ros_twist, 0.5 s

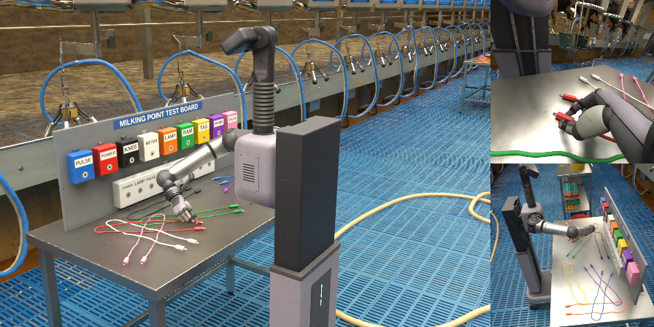R 348 -17 811, -53 -34 -77, -54 84 0, 2, tips 14 28 104, 13 49 105, 5 37 56, -8 34 51. Base. Camera -729 1193 1530, 55 -78 -30, -82 -58 0

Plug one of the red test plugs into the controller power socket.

twist: {linear: {x: 0.000, y: 0.000, z: 0.065}, angular: {x: 0.00, y: 0.00, z: 0.00}}
gripper: {position: 0.000}
thumb: {thumb_x: -0.002, thumb_y: -0.026, thumb_z: 0.014}
index: {index_x: -0.005, index_y: 0.026, index_z: 0.015}
middle: {middle_x: 0.000, middle_y: 0.002, middle_z: -0.007}
ring: {ring_x: 0.000, ring_y: 0.002, ring_z: -0.004}
cmd_vel: {linear: {x: 0.000, y: 0.000}, angular: {z: 0.000}}
